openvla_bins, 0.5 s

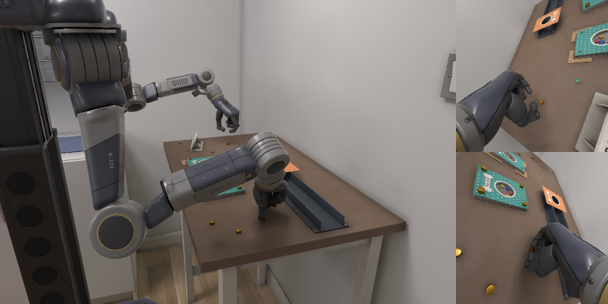R 87 158 783, 1 94 35, 20 -34 92, 2, tips 17 34 107, 18 59 108, 6 43 74, -10 40 66, -22 39 60. L -2 -78 1277, 1 94 34, -83 -18 52, 10, tips 17 -29 107, 17 -65 108, 6 -43 74, -10 -40 66, -21 -39 60. Base. Camera 416, -1 -94 -34

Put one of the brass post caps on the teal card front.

128 128 127 128 128 128 0 131 143 118 131 114 118 128 128 125 128 128 126 129 128 126 131 146 135 127 130 129 27 128 128 128 128 128 128 128 128 128 128 128 128 128 128 128 128 128 128
